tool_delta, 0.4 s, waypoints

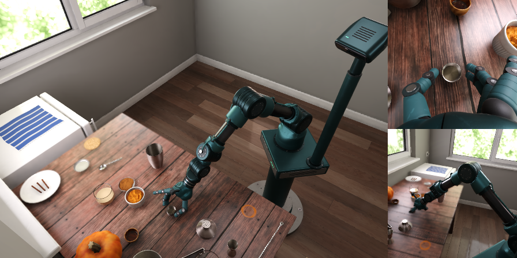R -155 1153 632, -56 73 -40, -68 -12 72, 58, tips 0 -39 144, 35 102 129, 12 37 146, -12 37 146, -35 103 129. Camera 1988, -3 71 71, 100 4 0

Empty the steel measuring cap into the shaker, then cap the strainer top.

R491499510500500500499t500500500i500500501m500499500r500499500l500501500
